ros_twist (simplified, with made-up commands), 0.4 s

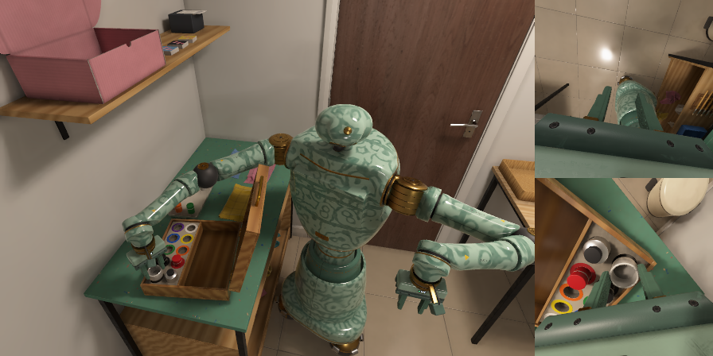R 670 -365 873, -1 -1 -100, 99 -13 -1, 46. L 344 369 948, 0 0 -100, 37 -93 0, 41. Base. Camera 944 355 1750, -63 -50 -60, -61 79 -2

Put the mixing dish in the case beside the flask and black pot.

right_twist: {linear: {x: 0.000, y: 0.003, z: -0.010}, angular: {x: 0.00, y: 0.00, z: 0.00}}
right_gripper: {position: 0.036}
left_twist: {linear: {x: 0.000, y: 0.000, z: 0.000}, angular: {x: 0.00, y: 0.00, z: 0.00}}
left_gripper: {position: 0.041}
cmd_vel: {linear: {x: 0.000, y: 0.000}, angular: {z: 0.000}}
